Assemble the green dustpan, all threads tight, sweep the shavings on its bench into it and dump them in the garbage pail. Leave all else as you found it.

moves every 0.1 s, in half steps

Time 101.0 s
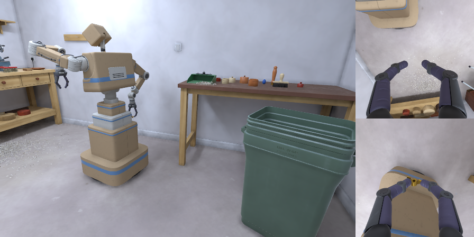C518 R377663767499600500599501485018t500484646i500520646e407553800 L246570679499600500451500413030t500523646i500477647e240492628

R501460498e501464498 L501460498e504462500
R501458498e501462498 L501458498e504462500
R503456499e501460498 L501456498e504460501
R503458499e501462498 L501460496e504462501
R501458498e501462498 L501460496e504462501
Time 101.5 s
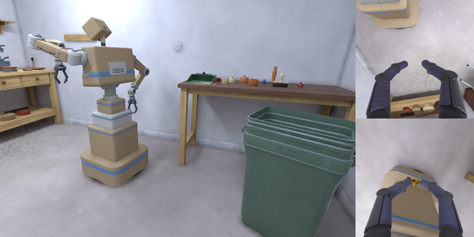C518 R377652767499600500599501485018t500484646i500520646e407543800 L246559679499600500451500413030t500523646i500477647e241481628

R501458498501500498500e499464497 L501460498501500498500e504462501
R503458499e501462498 L501458498e504462501
R503460499e501462498 L501460498500500500500e504462501
R501464498e500464496 L501464496e501464503
R501472498e498470495 L501472496e501470503
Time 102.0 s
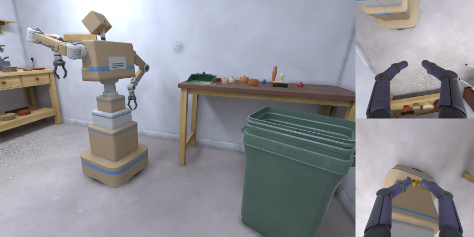C518 R377641767500600500599500485018t500484646i500520646e408532799 L246549679500600500451500413030t500523646i500477647e241471628

R501478498e500478496 L501480498e501478503
R501484498e501486498 L501486498
R501488498 L501490498
R501494498
R501496498
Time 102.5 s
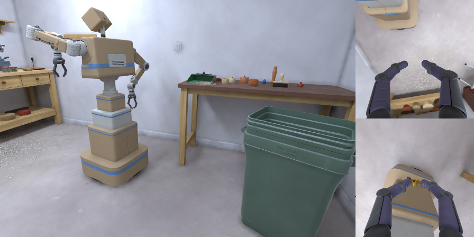C518 R377638767500600500599500485018t500484646i500520646e408529798 L246546679500600500451500413030t500523646i500477647e242467628

hold
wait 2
R501494498 L501494496
R500486500e500488500 L501484496e500488500
R500474500e501476498 L501472496e502476501
R501462498e503466499 L501464498e502466501
